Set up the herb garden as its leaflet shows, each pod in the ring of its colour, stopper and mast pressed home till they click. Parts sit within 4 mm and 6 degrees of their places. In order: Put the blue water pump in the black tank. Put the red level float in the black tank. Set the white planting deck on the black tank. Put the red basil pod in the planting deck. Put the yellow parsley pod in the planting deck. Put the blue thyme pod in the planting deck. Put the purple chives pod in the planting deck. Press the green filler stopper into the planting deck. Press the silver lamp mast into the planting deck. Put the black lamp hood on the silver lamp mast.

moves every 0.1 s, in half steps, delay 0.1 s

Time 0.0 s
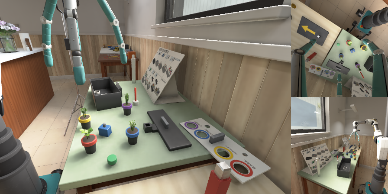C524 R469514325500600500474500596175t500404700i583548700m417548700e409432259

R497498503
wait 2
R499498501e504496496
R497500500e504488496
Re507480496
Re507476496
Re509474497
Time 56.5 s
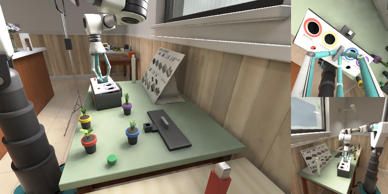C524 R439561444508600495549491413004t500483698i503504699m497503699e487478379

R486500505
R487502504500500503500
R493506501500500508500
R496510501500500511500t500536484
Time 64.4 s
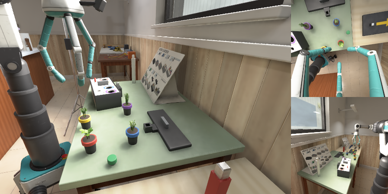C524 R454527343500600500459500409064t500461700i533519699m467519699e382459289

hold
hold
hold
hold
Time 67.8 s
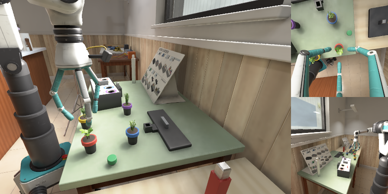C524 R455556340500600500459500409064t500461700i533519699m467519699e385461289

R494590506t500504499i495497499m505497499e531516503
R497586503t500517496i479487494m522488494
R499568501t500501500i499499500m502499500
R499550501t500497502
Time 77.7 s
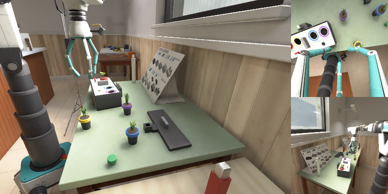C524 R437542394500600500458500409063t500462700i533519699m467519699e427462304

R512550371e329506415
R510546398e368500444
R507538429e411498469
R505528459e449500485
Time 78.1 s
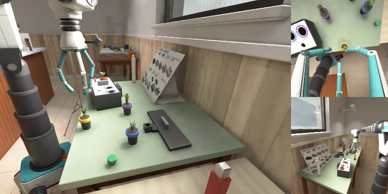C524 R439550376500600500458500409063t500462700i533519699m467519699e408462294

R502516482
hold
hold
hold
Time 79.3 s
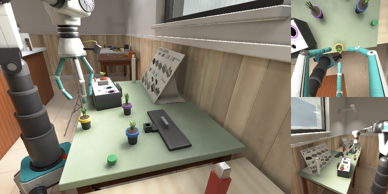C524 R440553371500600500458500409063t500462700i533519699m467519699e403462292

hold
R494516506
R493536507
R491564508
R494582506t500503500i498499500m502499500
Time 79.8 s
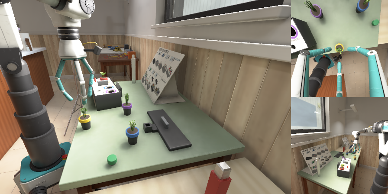C524 R440556371500600500458500409063t500462700i533519699m467519699e404462293

R496590504i497498500m503498500e535502513
R496586504t500508498i491495498m509495498e538506516
R497570503t500501500i499500500m501500500e531508515
R496550501t500506499i494497499m506497499
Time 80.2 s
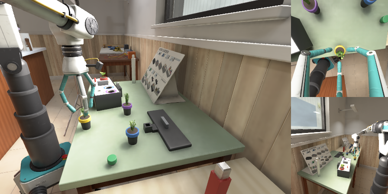C524 R439569372500600500458500409054t500466699i529517699m471516699e411462295

R497528500t500498501i502501501m498501501
Ri502501501m498501501
hold
R497500503
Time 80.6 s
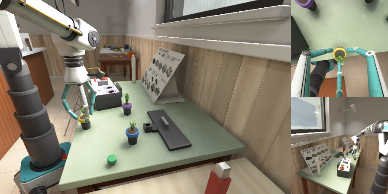C524 R439576372500600500458500409054t500466700i528517699m472517699e414463297

hold
hold
R499500501t500505500i496497500m504497500
hold
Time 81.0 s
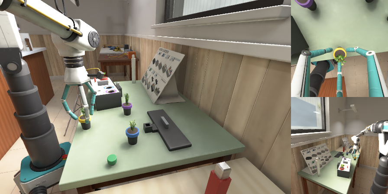C524 R439576372500600500458500409055t500466700i529517700m471517700e414463297

Rt500505500i496497500m505497500
Rt500505500i495497500m505498500
Rt500505500i499500500m501500500
Rt500503499i496498499m504498499
Rt500507498i489494497m511493497
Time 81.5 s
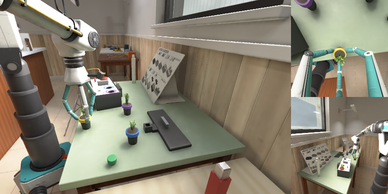C524 R439576372500600500458500409043t500473700i525515700m475515700e415463297

Rt500512496i482489494m518489494
Rt500513496i481489494m519489494
R497494503
R497476506
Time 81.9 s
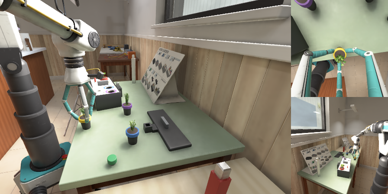C524 R439576372500600500458500409041t500474699i524514699m477513699e415463297

R496452513i482489494
R496424540500496500500m519490494
R495406572500494500500
R495402607500490500500
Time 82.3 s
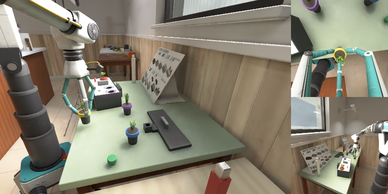C524 R439567376500600500460500409041t500474699i524514699m477513699e415462297

R494406631499488499500
R490416646497486500500
R490422651497486500500
R490430657499486501500
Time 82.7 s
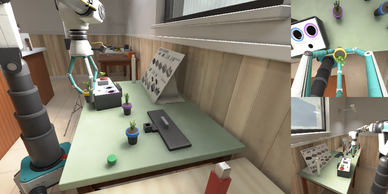C524 R439554394501600499465500406041t500474699i524514699m477513699e431462307

R492436658500484500500
R490442660500482500500
R490450662500482500500
R490460665500482500500
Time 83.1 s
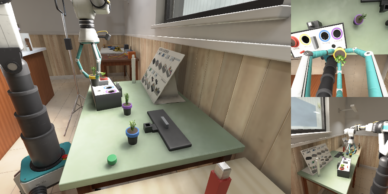C524 R438545419501600498473499404041t500474699i524514699m477513699e456459332

R492472667500482500500
R494492664500482500500
R496516654501482501500
R498544627503484500500e519486629
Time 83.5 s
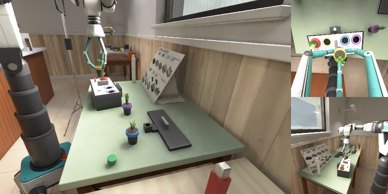C524 R438542448500600497484497401041t500474699i524514699m477513699e470458369

R498562593503488500500
R499562554501492499500
R500552525
R500534508
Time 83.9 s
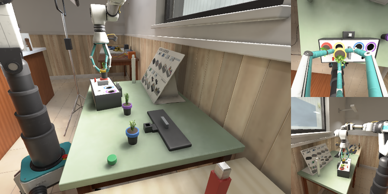C524 R438551460500600497490498401041t500474699i524514699m477513699e471458383

hold
hold
R496498501501500499500
hold
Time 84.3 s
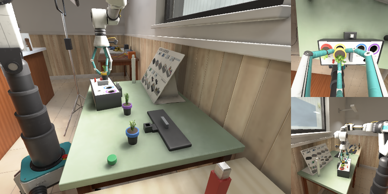C524 R438554461500600498490498401041t500474699i524514699m477513699e471459383

Rt500512497i481489494m519491494
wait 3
R497498500
R496498499
hold
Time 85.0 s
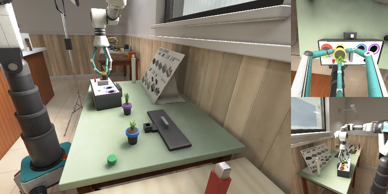C524 R438553461501600498490499401041t500474699i524514699m477514699e471459383

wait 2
R497502500
R497506497499500501500
R497514497
R497522497
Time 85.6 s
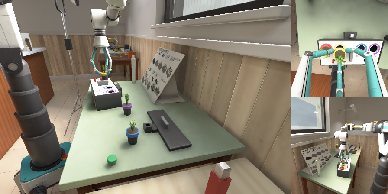C524 R438554460500600498490498401041t500474699i524514699m477514699e471459383

R497532500i481490494
R497538500
R497540500
R497538500
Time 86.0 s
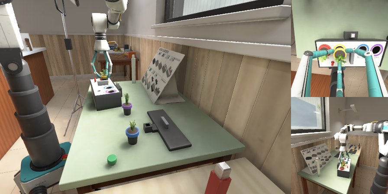C524 R438559460500600498490498401041t500474699i524514699m477514699e471462384

R497532500
R496526501
R496518501
hold
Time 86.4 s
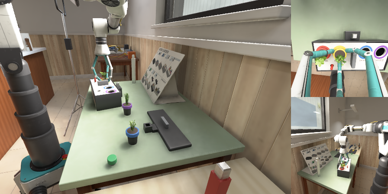C524 R438565460500600498490498401041t500474699i524514699m477514699e471465384

R497504500
hold
hold
hold
Rt500508499i485493496m514493496
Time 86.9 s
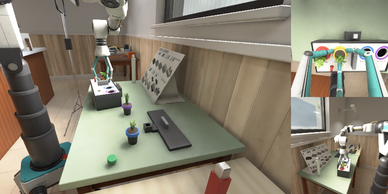C524 R438566460500600498490498401041t500474699i524514699m477514699e471466385

R497496500t500503500i495498499m505498499
Rt500499500i501500500m499500500
Ri501501500m499501500
Rt500499500i501501500m499501500
Rt500498500i501501500m498501500
Rt500496500i503501500m497501500
Rt500497500i502501500m498501500
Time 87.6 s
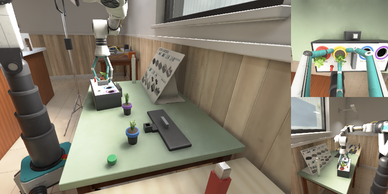C524 R438566460500600498490498401048t500470699i527516700m474516700e471465384

Rt500498500m498501500
R497484500t500499500
R497460500t500499500
R497424500t500494500i504503500m495502500e502460482
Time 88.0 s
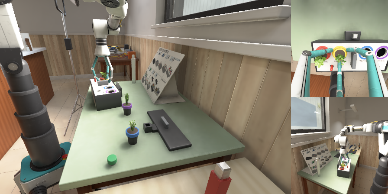C524 R438565460500600498490498401052t500468699i528516700m472516700e471465384

R497386500t500494500i505503500m495503500e500442480
R503364486e499432459
R512362463e494434431
R527378427e486448394
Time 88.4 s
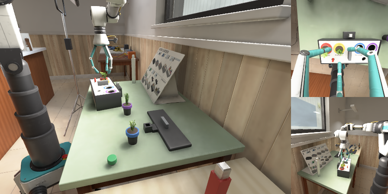C524 R438548459500600498490498401063t500462699i533519700m467519700e471458382

R540404392500498500500e476464351
R550428365
R558452350
R559470343
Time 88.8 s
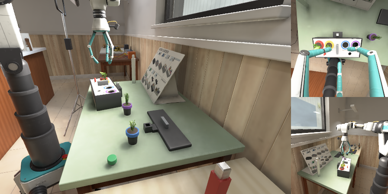C524 R445533443500600499491499400063t500462699i533519700m467519700e468450362

R562482340
R562490340
R564498341500500500500
R564504341
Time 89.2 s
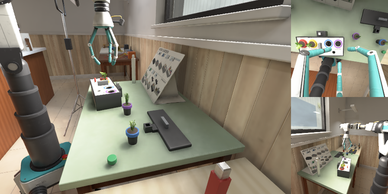C524 R456530417500600499491499400063t500462699i533519700m467519700e456454333

R566510341
R566514341499498499500
R571518343e384532409
R571524346e394532425
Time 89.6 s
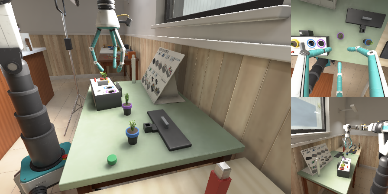C524 R466532392500600500491500400063t500462699i533519700m467519700e437460311

R572532347e406532440
R575542353
R576552357
R571564373
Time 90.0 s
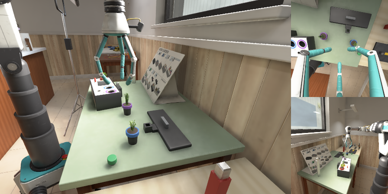C524 R480539365500600500492500400063t500462699i533519700m467519700e420465300

R561572396
R545572429
R528562459e501506501
R513544482
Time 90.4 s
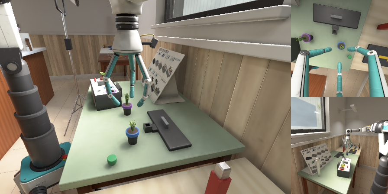C524 R488550351499600500492500400063t500462699i533519700m467519700e418465298

R504524493
hold
hold
hold
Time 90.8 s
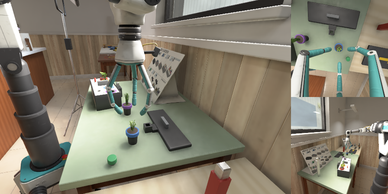C524 R489554350500600499492499400063t500462699i533519700m467519700e418465299

hold
R496514504
R494534506
R494564506
R496582504t500502500i497498500m502498500
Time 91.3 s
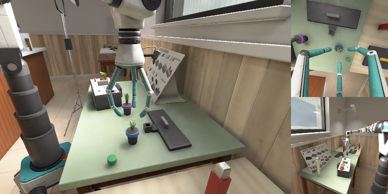C524 R489558351500600499492499400063t500462699i533519700m467519700e419465299

R496588504i496498499m503498499
R496584501t500507499i491495498m509494498
R496568501t500500501i499500500m501500500
R497550500t500505499i494497499m506497499
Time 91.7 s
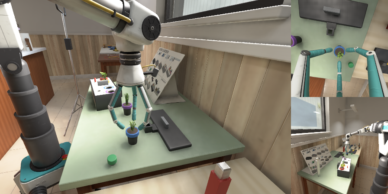C524 R489572351500600499492499400050t500467699i526515698m473515698e423464301

R497528500t500499500i503501501m497502501
R496512501i503501501
R496502501t500498501
hold
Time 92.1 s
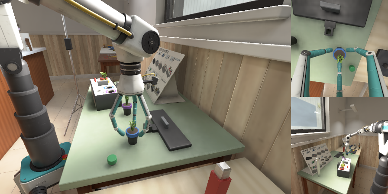C524 R489576351500600499492499400055t500466699i529517700m471517699e425464302

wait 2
R497498500t500505500i495498500m504498500
hold
Rt500505500i495497500m504498500
Rt500505500i496497500m504497500
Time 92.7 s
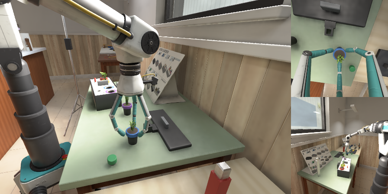C524 R489576351500600499492499400047t500470700i525515700m473516699e425464302

R496498501t500505500i496497500m504497500
Rt500502499i498498499m501499499
Rt500506498i491495497m508495498
Rt500512497i485491495m514492496
R497484503t500515496i482489494m518490495
R496460504e483508491
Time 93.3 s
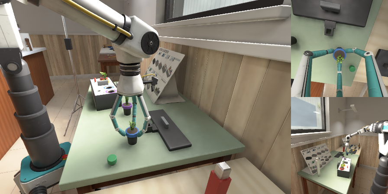C524 R489576351500600499492499400041t500473699i523514699m476514699e425464302

R490428518t500513496
R478396541m517489495
R463384572
R450386601
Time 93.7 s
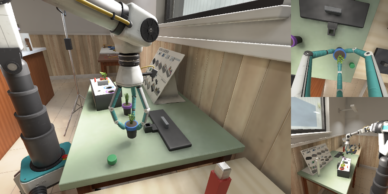C524 R487566354501600500492500400041t500474699i523514699m476515699e421465300

R438402623
R433420637
R428436644
R425448650
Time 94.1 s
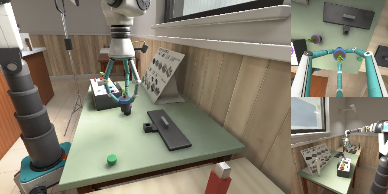C524 R480552370501600499492500400041t500474699i523514699m476514699e425463302

R422460653499502501500
R421468654
R421478657
R421486657
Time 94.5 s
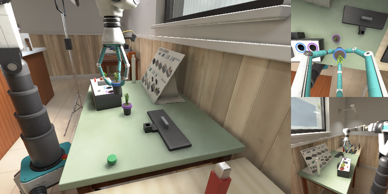C524 R469545394501600498491499400041t500474699i523514699m476514699e439460313

R420498656
R421508654
R427522643500502500500
R434536625
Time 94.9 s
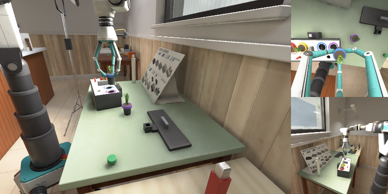C524 R455545422501600498491498400041t500474699i523514699m476514699e460459340

R450544595t500512497i482490494m518489494
R468546559e528478575
R481536529e513474540
R491520511e505472514
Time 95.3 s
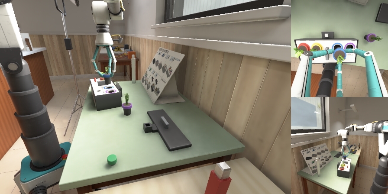C524 R448552437501600497490497401041t500474699i523514699m476514699e467458356

hold
hold
hold
hold
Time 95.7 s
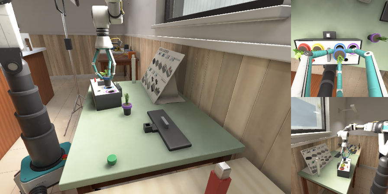C524 R448554437501600498490498401041t500474699i523514699m476514699e467456356

R503502500501500501500
R506506500
R504514499500500503500
R501522499
R497530500
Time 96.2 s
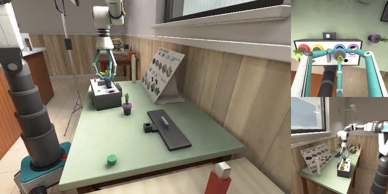C524 R449555437499600498490498401041t500474699i523514699m476514699e467458356

R497536500
R499538501
R497538500
R497534500
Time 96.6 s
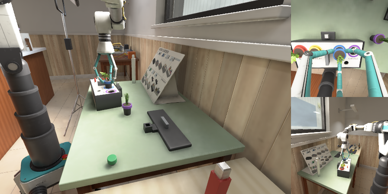C524 R449560437499600498490498401041t500474699i523514699m476514699e467460357

R496526501
R497518500
R497510500
R497504500
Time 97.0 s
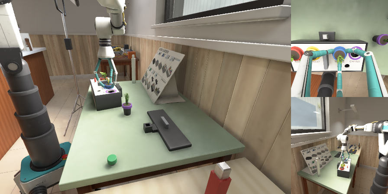C524 R449565437499600498490498401041t500474699i523514699m476514699e468462358

hold
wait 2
Rt500506499i491495498m509495498
R497496500t500499500i500500501m500500501
Ri501500500m499500500
